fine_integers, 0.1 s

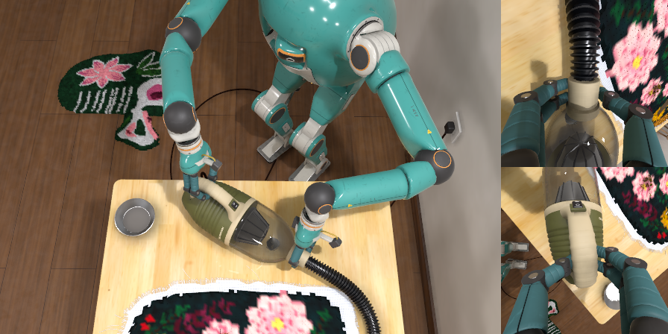R 608 173 179, 9 37 -93, 97 19 16, 17, tips 0 -17 144, 12 18 146, -12 16 146. L 542 442 70, 32 13 -94, 91 22 34, 35, tips 0 24 145, 12 -28 146, -12 -27 146. Camera 878 610 1354, -30 -31 -90, -72 70 0
60799,17333,17900,-18328,-22854,-5188,1709,0,-1691,14400,1151,1821,14600,-1152,1635,14558,54242,44214,7018,18007,23152,4589,3457,0,2443,14475,1152,-2753,14622,-1151,-2694,14616

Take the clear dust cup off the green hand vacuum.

60762,17249,18173,-18337,-22851,-5167,234,0,815,13097,1151,-368,13709,-1151,-238,13764,53996,45025,7120,18011,23188,4616,1972,0,-285,13268,1151,-397,13877,-1151,-354,13868
